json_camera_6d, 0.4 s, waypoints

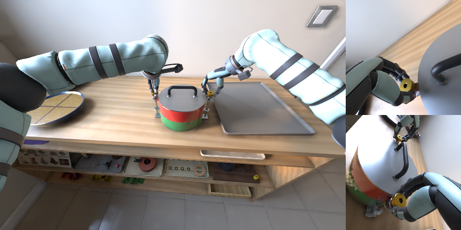R 155 -90 489, 3 73 69, -82 -37 43, 22, tips 11 22 104, 20 57 105, 5 57 104. L -76 -96 501, 2 73 69, 39 63 -67, 23, tips 13 -23 104, 20 -58 105, 5 -58 106. Base. Head 4 29. Camera 413, -2 -72 -69
{"right": {"position": [0.155, -0.090, 0.489], "rotation": [-0.566, 0.578, -0.587, -0.824, -0.372, 0.428], "gripper": 0.022, "thumb": [0.011, 0.022, 0.104], "index": [0.020, 0.057, 0.105], "middle": [0.005, 0.057, 0.104]}, "left": {"position": [-0.076, -0.096, 0.501], "rotation": [0.919, -0.283, 0.275, 0.395, 0.628, -0.671], "gripper": 0.023, "thumb": [0.013, -0.023, 0.104], "index": [0.020, -0.058, 0.105], "middle": [0.005, -0.058, 0.106]}, "base": [0.000, 0.000, 0.000], "head": [0.068, 0.504]}

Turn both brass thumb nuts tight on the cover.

{"right": {"position": [0.154, -0.090, 0.488], "rotation": [-0.994, 0.086, -0.062, -0.104, -0.681, 0.725], "gripper": 0.006, "thumb": [0.015, 0.040, 0.099], "index": [0.018, 0.047, 0.102], "middle": [0.005, 0.051, 0.102]}, "left": {"position": [-0.076, -0.096, 0.500], "rotation": [0.886, 0.310, -0.344, -0.463, 0.615, -0.638], "gripper": 0.007, "thumb": [0.015, -0.038, 0.099], "index": [0.019, -0.051, 0.103], "middle": [0.005, -0.050, 0.102]}, "base": [0.000, 0.000, 0.000], "head": [0.068, 0.506]}
